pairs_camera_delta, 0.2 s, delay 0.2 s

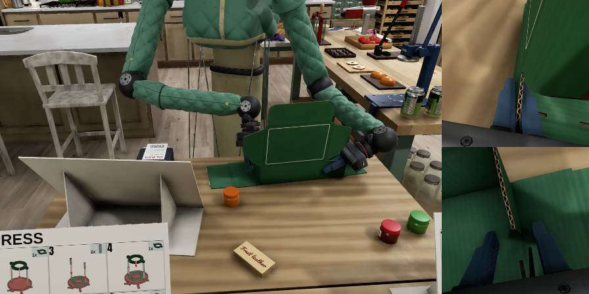R 121 65 1176, 10 99 -5, -99 10 -13, 40. L 358 73 1128, -87 47 14, -16 -53 83, 3. Base. Camera 1449, -2 -87 -49

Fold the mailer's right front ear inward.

R: position x=+5 y=+15 z=-11 rotation rx=-0.6 ry=+0.0 rz=+0.0 grip=-40 | L: position x=+0 y=+0 z=+0 rotation rx=-0.3 ry=+0.0 rz=-0.1 grip=-3
